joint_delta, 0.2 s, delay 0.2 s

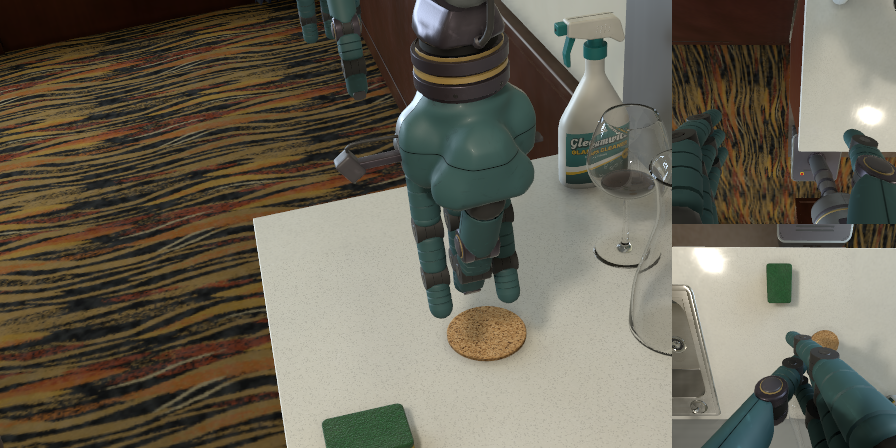R joints -1 48 -1 74 -22 60 -78, 809 -218 189, 0 0 -100, -1 100 0, 0, tips 0 29 231, 37 15 249, 0 52 253, -37 15 249. L joints 0 40 -13 78 -13 59 86, 770 361 228, 0 0 -100, 0 -100 0, 202, tips 0 120 232, 37 -117 234, 0 -117 234, -37 -117 234. Torso joints 218. Camera 634 -918 770, 5 83 -55, 98 -16 -14

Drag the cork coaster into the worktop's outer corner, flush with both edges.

R517585539384502539396500t500529475i500499500m500478499r500499500 L500500500499500500500500
